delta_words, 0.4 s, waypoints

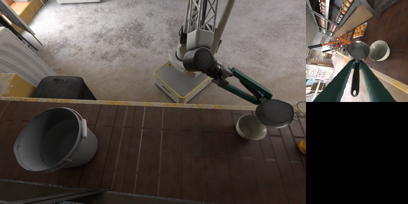R 485 656 352, 84 53 -15, -55 83 -14, 20. Camera 834, -7 88 47, 100 8 0

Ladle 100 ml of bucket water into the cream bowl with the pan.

R left 6 down 4 near 3 tipaway 5 tipright 8 close 12
